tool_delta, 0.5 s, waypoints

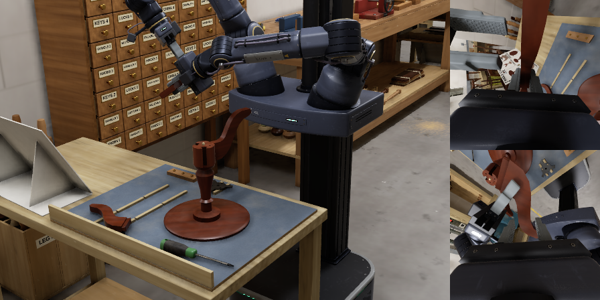R -132 413 1749, 54 82 -18, -13 29 95, 43. L -162 477 1706, -66 55 52, 54 82 -18, 17. Base. Camera 848, -1 37 93, 100 3 0

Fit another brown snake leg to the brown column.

R550555435500500500503 L478512477481488452483 B500500500
